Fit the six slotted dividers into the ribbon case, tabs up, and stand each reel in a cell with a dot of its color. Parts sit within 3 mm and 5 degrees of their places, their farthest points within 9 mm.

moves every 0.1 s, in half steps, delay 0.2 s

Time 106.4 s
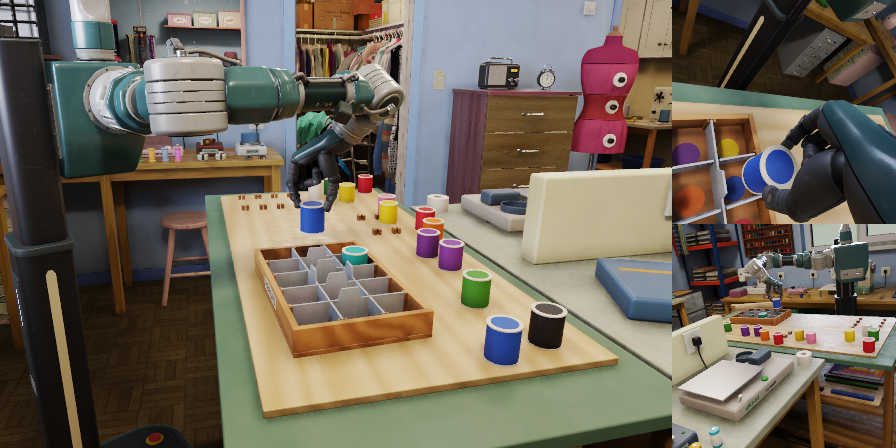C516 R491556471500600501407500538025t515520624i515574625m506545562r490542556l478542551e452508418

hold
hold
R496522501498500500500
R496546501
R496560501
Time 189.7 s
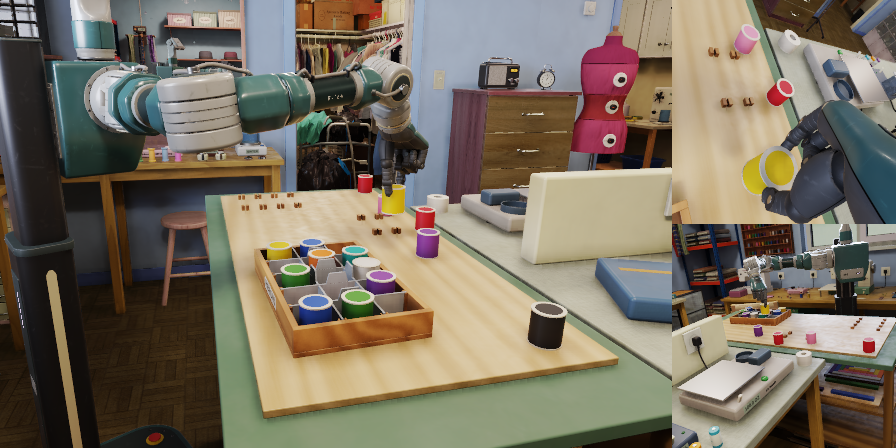C516 R530552488500600500549500587026t514518624i514573625m506545563r490543556l478542551e455512420

R490498385t502518497i503482496
R489498386
R489498386
R489498386
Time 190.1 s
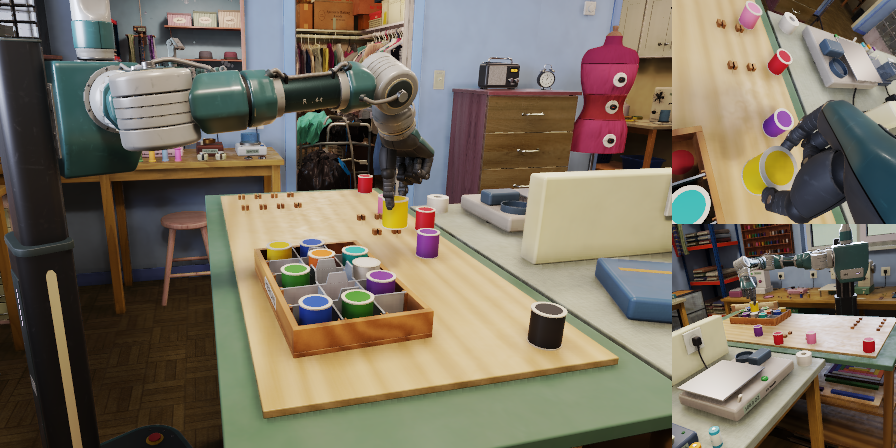C516 R527552463500600500548500588026t515518624i515573625m506545563r490543556l478542551e444511413

R489498386500498500500
R489500386
R489504388
R489508399
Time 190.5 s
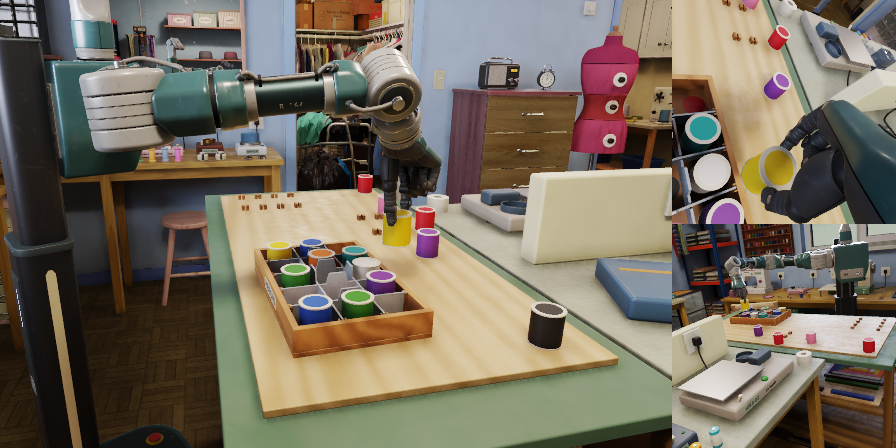C516 R525552439500600500548499588026t515518624i515573625m506545563r490543556l478542551e436511410

R492512415
R495518444498498500500
R497520471
R498514489
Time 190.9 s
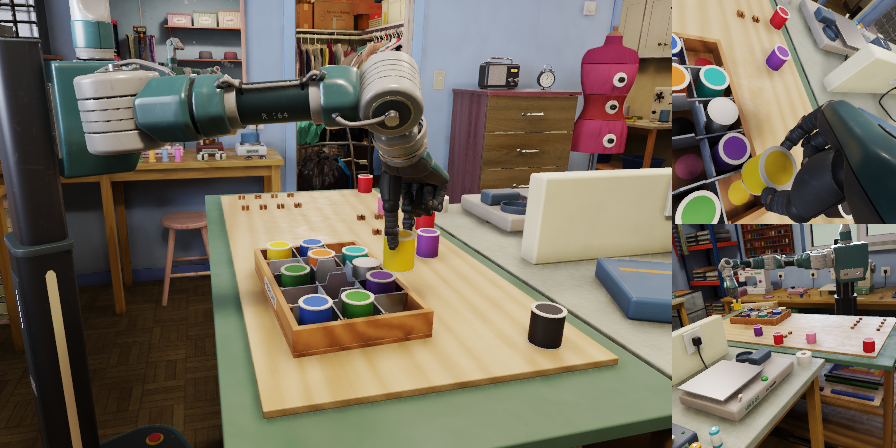C516 R523554419500600500548499588026t515518624i515573625m506545563r490543556l478542551e435512410

hold
hold
hold
hold
hold
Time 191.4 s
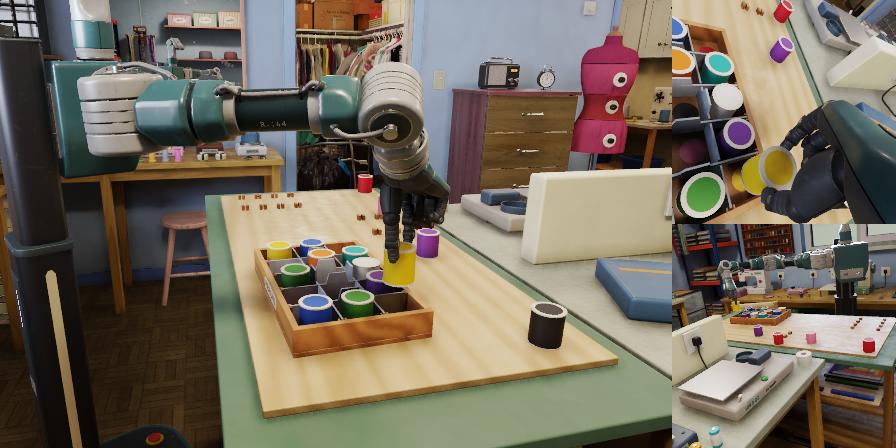C516 R523557416500600500547500588026t515518624i515573625m506545563r490543556l478542551e435512410

R499498504
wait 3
R497526506
R497552506
R497566504
R497562504
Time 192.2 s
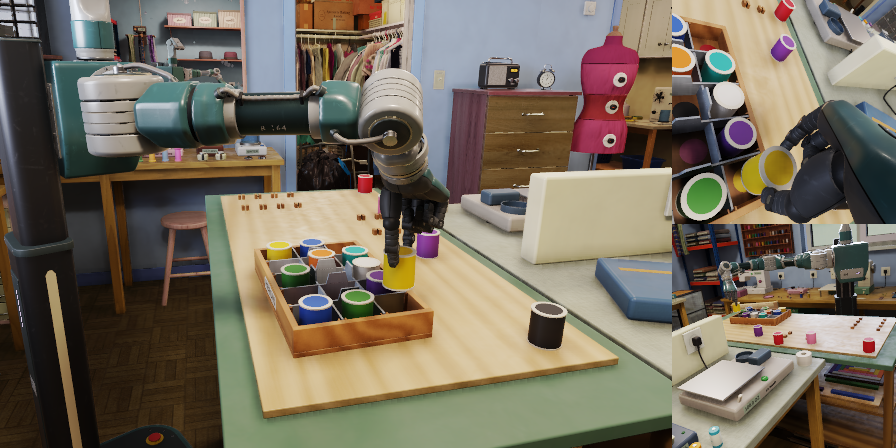C516 R523560417500600500547500588026t515518624i515573625m506545563r490543556l478542551e435513410

R497548504
R498530502
R500516502
R500508502
